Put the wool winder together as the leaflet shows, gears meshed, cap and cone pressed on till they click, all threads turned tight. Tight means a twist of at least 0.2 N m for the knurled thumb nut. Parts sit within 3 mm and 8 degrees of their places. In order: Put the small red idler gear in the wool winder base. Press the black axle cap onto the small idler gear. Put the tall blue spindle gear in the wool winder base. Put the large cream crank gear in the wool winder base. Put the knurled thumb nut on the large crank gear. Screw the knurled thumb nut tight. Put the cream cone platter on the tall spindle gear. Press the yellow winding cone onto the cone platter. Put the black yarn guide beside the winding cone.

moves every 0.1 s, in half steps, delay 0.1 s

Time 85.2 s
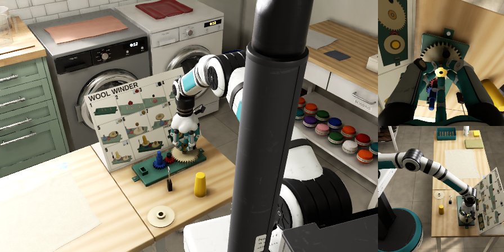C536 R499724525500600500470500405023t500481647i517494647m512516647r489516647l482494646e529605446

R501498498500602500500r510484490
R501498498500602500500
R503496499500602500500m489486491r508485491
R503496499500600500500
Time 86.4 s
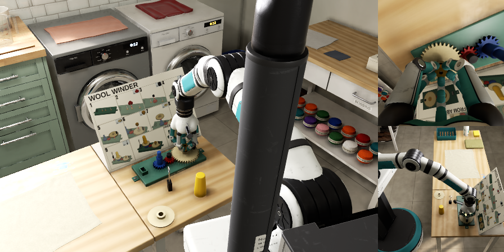C536 R499724525500600500428500569021t500481646i517494646m511515646r490515646l483494646e529605446

hold
R502496501502522501500
R502496501502544501500
R502496501500550500500
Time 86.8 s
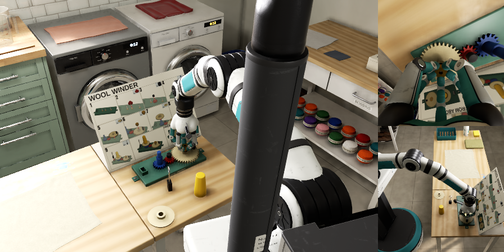C536 R499724525500600500436500577021t500481646i517494646m511515646r489514646l483494646e529605445

R502496501500550500500
R502496501502550501500
R502496501501550503500
R504496501499552502500
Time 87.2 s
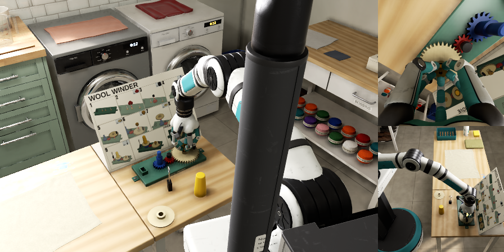C536 R499724525500600500470500596021t500481646i516494646m511515646r489514646l483493646e529605445

R504496501500552500500t500513493l516507490
R503496499500550500500
R503496499500550500500
R502496501500552500500
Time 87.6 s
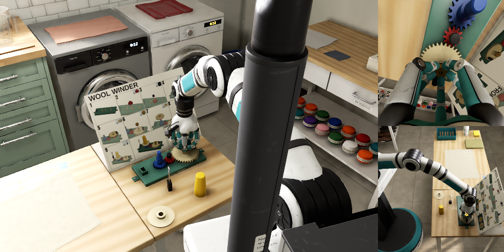C536 R499724525500600500510500600021t500481646i516494646m511515646r489515646l483494646e529605445

R502496501502552501500
R503496499502550501500
R503496499500548500500i485510490m488489491r505483491l516504491
R503496499499538502500
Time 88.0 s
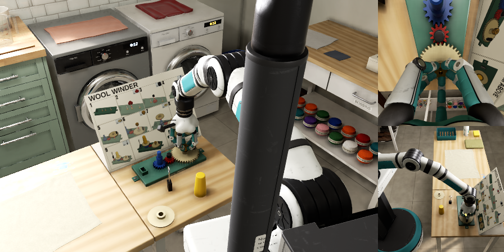C536 R499724525500600500547500588020t500482645i515492646m512513646r491516646l482497646e529605445

R504496499499524502500i487512490r503481490l518501490
R504496499500518500500
R503496499500518500500i487513490m487491492r502480490l518500491
R503498499500498500500
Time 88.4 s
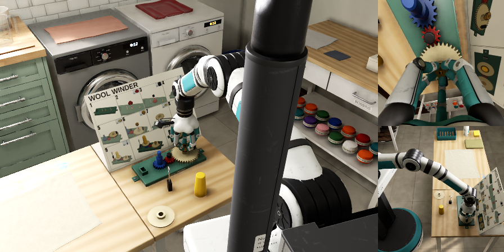C536 R499724525500600500563500578020t500482645i515492646m512513646r491516646l482497646e529605446

Ri487514490r501479490l518499490
hold
hold
Ri488515490m487491492l519499490
Rt500510495i489510492m491492494r504484492l515501493
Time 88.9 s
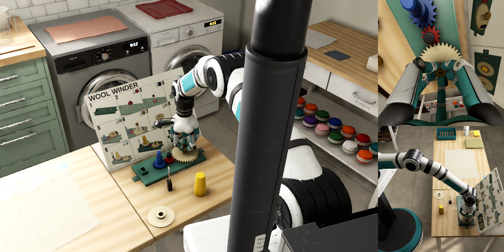C536 R499724525500600500560500580020t500482646i515492646m510514646r491516646l482495646e529605446

R503496497t500504498i496505498m496497498r501494498l506500498
Rt500499500i500499500m501500500r499500500l499500500
Rr499500500
Ri501500499m500500499r499500499
Rt500500499m500501499r499500499l499499499
Rt500498499i502500499m501502499r498501499l498499499
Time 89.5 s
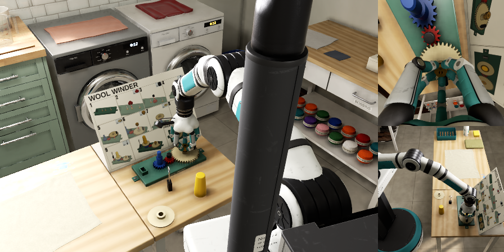C536 R499724525500600500561500579024t500480646i517491646m512515646r490518646l480495646e529605445

R503496499t500493500i508499500m504506500r494505500l494497500
Rt500492501i510500501m504506501
Rt500495501i507500501m503505501
Ri503501501l498498501
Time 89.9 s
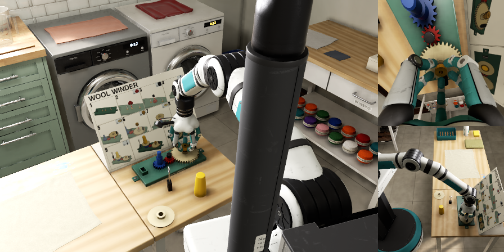C536 R499724525500600500561500579038t500472646i526491646m516521646r485522646l475493646e529605445

hold
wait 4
R501492498
R500470494500504500500
R499444485500510500500
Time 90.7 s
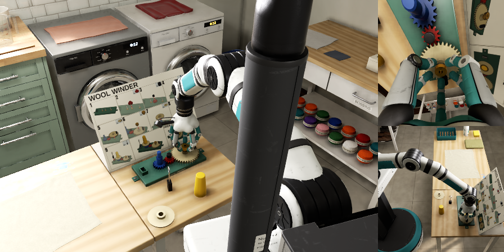C536 R499721525500600500562500579039t500472646i526491647m516522646r484523646l474491647e529603445

R490442450500512500500
R478456412500512500500
R471466390500510500500
R471470384500508500500
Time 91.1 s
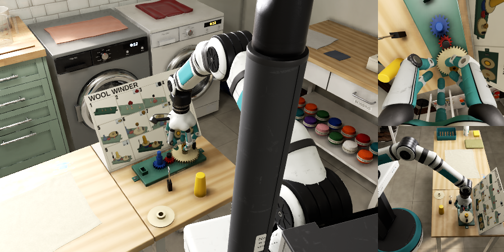C536 R494711508500600501568500573039t500472646i526491647m516522646r484523646l474491647e527584435

R470472381499508502500
R470474381497508501500
R471474384
R471472384498504499500
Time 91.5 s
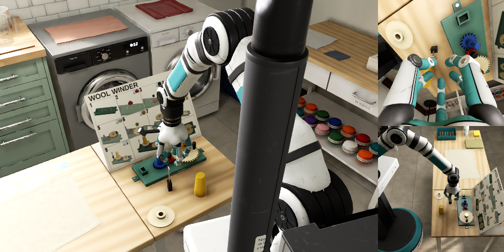C536 R488706482500600501572500569039t500472646i526491647m516522646r484523646l474491647e525569421

R469472383
R468476385
R474500398497504501500
R482530419497508501500
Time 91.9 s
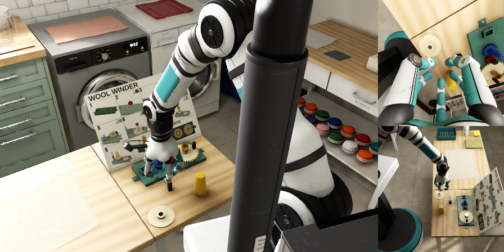C536 R481702457500600501574500567039t500472646i526491647m516522646r484523646l474491647e523560408

R491558454500512500500
R497574484500514500500
R501572498499514502500
R502558501499510502500
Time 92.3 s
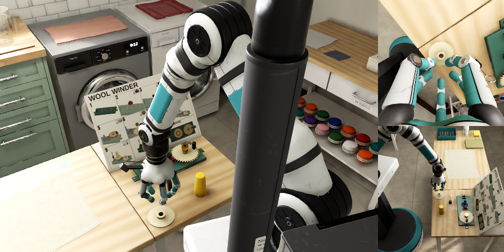C536 R480717451500600500580500560039t500472646i526491647m516522646r484523646l474491647e516567412

R503530499500506500500
R503508499
R503498499
hold
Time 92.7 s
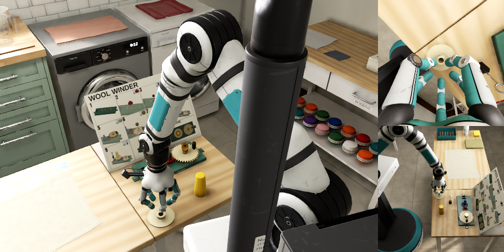C536 R480721451500600500582500558039t500472646i526491647m516522646r484523646l474491647e514570414

R503500499
R503520499
R503542499
R503548499
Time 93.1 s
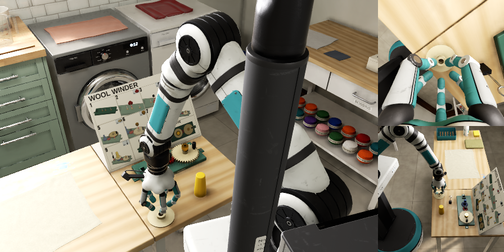C536 R480726451500600500582500558039t500472646i526491647m516522646r484523646l474491647e512573416

R502544501
R503534499
R503524499
R501512498
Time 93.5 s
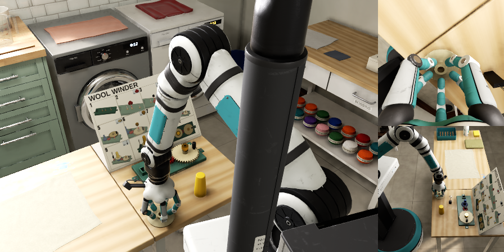C536 R480735451500600500582500558039t500472646i526491647m516522646r484523646l474491647e509579420

hold
hold
hold
R503500499t500503500i497501500m498498500r501498500l503501500
Rt500505500i495502500m497497500r502497500l505502500
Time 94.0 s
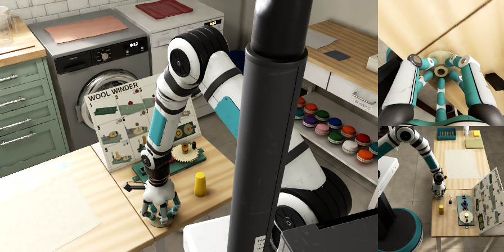C536 R480735451500600500582500558038t500473646i526492647m516522646r484523646l475491647e509580420

Ri495502500m497497500r502497500
Rt500505500i495502500m497496500r502496500l505502500
Rt500505500i495502500m498496500r502496500l505502500
Ri495502500m498496500r502496500l505502500
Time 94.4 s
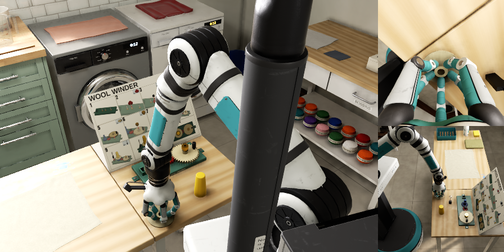C536 R480735451500600500582500558028t500479647i520494647m513518647r486518646l480494647e509580420

Rt500499500i494502500m501500500r503497500l501500500
R502500501t500503499i495501498m498497498r502498499l505501498
Rt500508496i489503494m493491495r506492495l512503494
R503498499t500513494i484505490m489486491r510487491l519506489
R503478499t500514493i482506489m489485490r511485490l520506488
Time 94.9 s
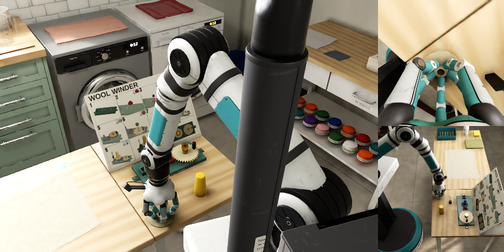C536 R480735451500600500582500558025t500480646i518494647m512517646r488517646l481494647e509580420

R503454499t500513493r510485490
R503428499
R504410501
R502400518499502502500r509485491
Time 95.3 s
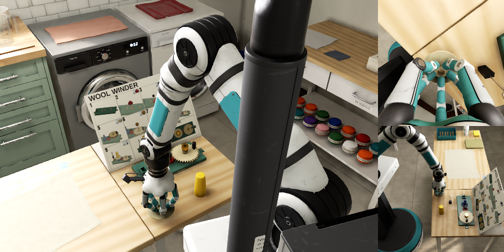C536 R480721451500600500582500558024t500481646i517494647m511517646r488517646l482494647e514569414

R499404538500506500500
R498432573498510499500
R494464602498514499500
R495484617500514500500
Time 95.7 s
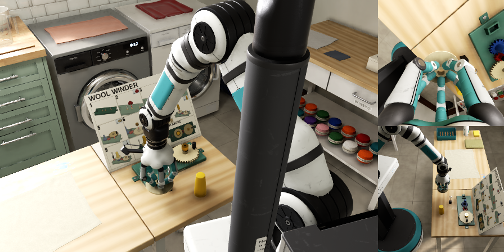C536 R479706467499600500586501551024t500481646i517494647m511517646r488517646l482494647e520566415

R495490617500514500500
R496490613500512500500
R496490609502510501500m491485491r508485491l519506489
R495496600502510501500
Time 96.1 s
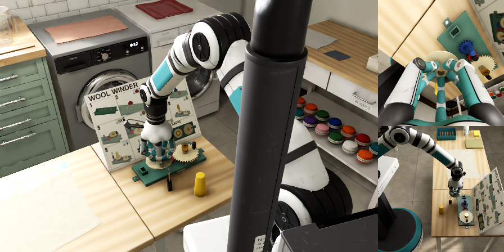C536 R476704493499600499590501543024t500481646i517494647m511517646r488517646l482494647e520577426

R497504588502508501500
R498516567502506501500
R501528547
R500532523502502501500
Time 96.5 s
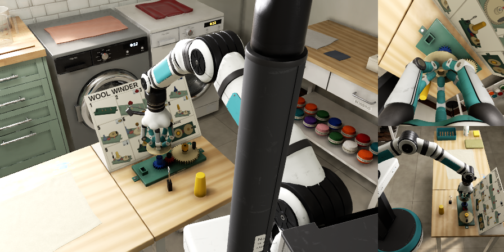C536 R475708508499600499592501539024t500481646i517494647m511517646r488517646l482494647e519590434

R501530504
R501516498
R503504499
hold
